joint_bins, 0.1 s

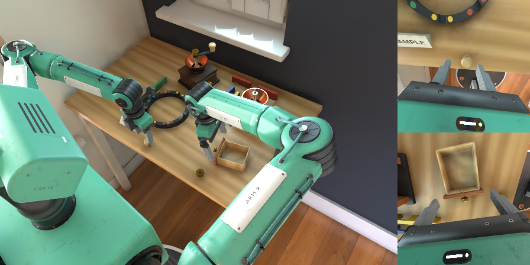R joints 100 5 -109 94 -85 82 -23, 527 44 67, 5 -19 -98, -94 -34 1, 110. L joints 95 66 -106 136 82 -81 71, 397 275 58, 1 0 -100, 1 -100 0, 55. Torso joints 563. Base. Camera 90 -375 908, 40 47 -79, 67 -74 -9

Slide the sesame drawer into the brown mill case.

126 127 127 127 126 127 129 255 128 128 128 128 128 128 128 127 128 128 128 128
